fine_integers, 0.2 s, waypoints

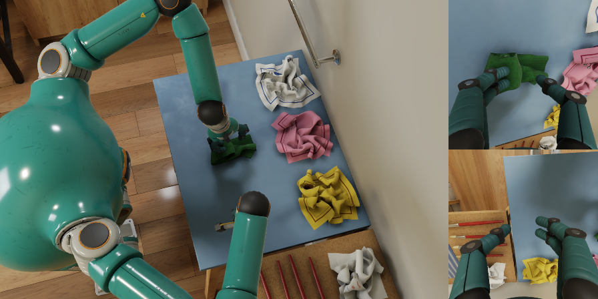R 430 -237 880, -1 0 -100, -1 100 0, 40, tips 0 -29 145, 12 28 147, -12 28 147. L 482 57 821, 29 2 -96, 95 9 29, 44, tips 0 30 145, 12 -31 147, -12 -31 146. Base. Camera 228 -532 2180, 15 38 -91, 96 -27 5
42950,-23664,88031,84,-31332,-61,4013,0,-2919,14524,1151,2821,14666,-1151,2787,14702,48184,5679,82068,19663,21598,3154,4372,0,2996,14545,1151,-3075,14655,-1152,-3097,14645,0,0,0

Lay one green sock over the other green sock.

42939,-23668,88045,84,-31334,-58,4029,0,-2985,14485,1152,2879,14651,-1152,2809,14687,47285,5564,82868,19840,21414,3126,4299,0,2964,14541,1151,-2925,14655,-1152,-2997,14646,-6,1,0
